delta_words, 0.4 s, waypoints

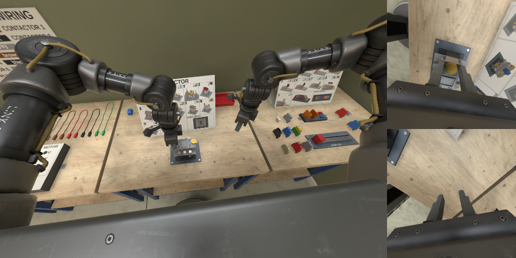R 217 497 368, 0 100 0, 49 0 87, 34. L -91 530 294, 0 100 0, -15 0 99, 34. Base. Head -7 55. Camera 650, 0 82 57, 100 0 0

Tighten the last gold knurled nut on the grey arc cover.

R right 0 L right 1 ccw 29 B500500500 E500500
